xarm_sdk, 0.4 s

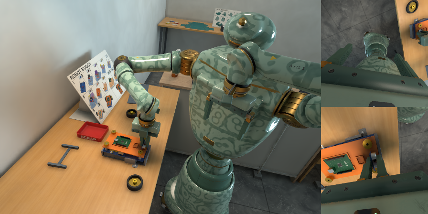R 393 -176 89, 2 -1 -100, -54 84 -2, 13. L 330 103 350, 0 0 -100, 0 -100 0, 110. Base. Camera 817 278 728, -61 -55 -57, -71 70 9
right.set_servo_cartesian([392.8, -175.8, 88.6, -178.9, 0.4, -147.4])
right.set_gripper_position(99)
left.set_servo_cartesian([330.4, 103.4, 350.0, 180.0, -0.1, 0.1])
left.set_gripper_position(850)
base.move(0.0, 0.0, 0.0)

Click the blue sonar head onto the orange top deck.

right.set_servo_cartesian([394.7, -176.7, 88.5, -179.6, 0.1, -147.3])
right.set_gripper_position(0)
left.set_servo_cartesian([333.4, 102.3, 349.6, 180.0, 0.0, 0.0])
base.move(0.2, 0.0, 0.0)
